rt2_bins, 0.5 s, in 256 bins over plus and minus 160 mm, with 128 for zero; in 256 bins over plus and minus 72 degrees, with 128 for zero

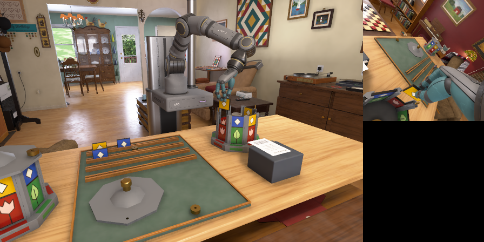R 538 10 201, -1 -1 -100, 11 -99 1, 1, tips 13 31 105, 18 42 105, 4 46 105. Base. Camera 1210 -458 381, -87 37 -32, 40 92 -2

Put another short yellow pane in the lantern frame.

0 128 128 117 129 127 124 253 129 128 127 127 128 128 128 128 128 128 128 128
